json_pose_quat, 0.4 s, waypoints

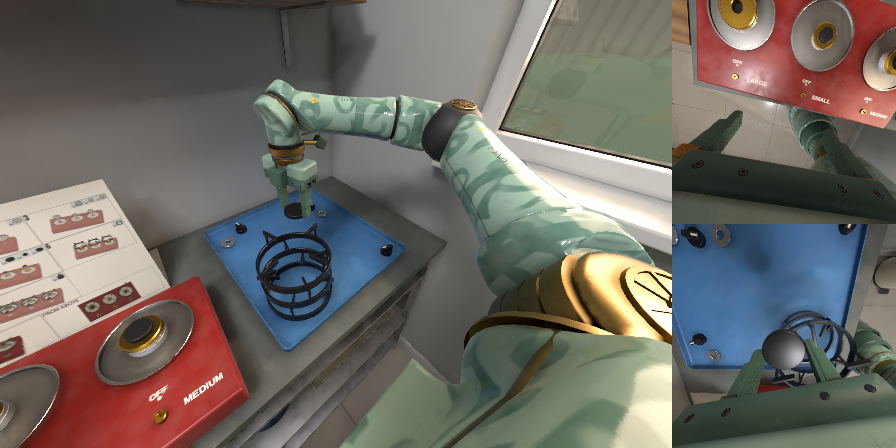R 522 -263 209, 0 0 -100, -96 -28 0, 56. L 357 354 283, 0 0 -100, 0 -100 0, 110. Base. Head -41 40. Camera 133 -55 518, 58 -50 -64, -65 -76 0
{"right": {"position": [0.522, -0.263, 0.209], "rotation": [0.000, 0.799, -0.601, 0.002], "gripper": 0.056}, "left": {"position": [0.357, 0.354, 0.283], "rotation": [0.000, -1.000, 0.000, 0.000], "gripper": 0.110}, "base": [0.000, 0.000, 0.000], "head": [-0.709, 0.697]}

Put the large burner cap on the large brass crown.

{"right": {"position": [0.525, -0.159, 0.210], "rotation": [-0.001, 0.803, -0.596, -0.001], "gripper": 0.047}}
